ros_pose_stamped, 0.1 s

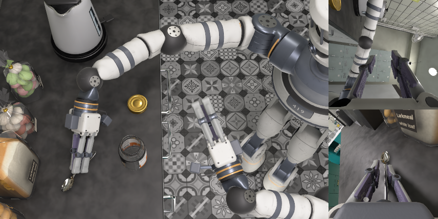R 700 -323 28, 73 46 -51, 14 -83 -54, 19. L 407 -146 172, -42 -89 17, 26 7 96, 40. Camera 779 98 1024, -32 -33 -89, -69 72 -2
right_pose: {position: {x: 0.7003, y: -0.3232, z: 0.0279}, orientation: {x: -0.868, y: 0.050, z: -0.401, w: 0.287}}
right_gripper: {position: 0.0187}
left_pose: {position: {x: 0.4065, y: -0.1458, z: 0.1718}, orientation: {x: 0.638, y: -0.078, z: -0.244, w: 0.726}}
left_gripper: {position: 0.0400}

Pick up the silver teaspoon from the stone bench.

right_pose: {position: {x: 0.6989, y: -0.3195, z: 0.0229}, orientation: {x: -0.869, y: 0.051, z: -0.400, w: 0.287}}
right_gripper: {position: 0.0129}
left_pose: {position: {x: 0.4066, y: -0.1458, z: 0.1717}, orientation: {x: 0.638, y: -0.078, z: -0.245, w: 0.726}}
